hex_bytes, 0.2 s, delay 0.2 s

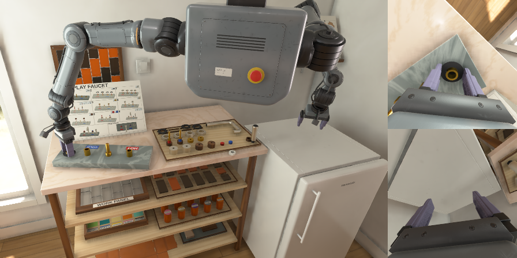R 594 578 1145, 11 88 46, -97 0 23, 94. L -567 716 1044, 0 100 0, -73 0 68, 51. Base. Camera 766, 2 48 88, 100 -4 0

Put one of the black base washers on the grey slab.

8008008008008008000007FA804822800800800923800800800
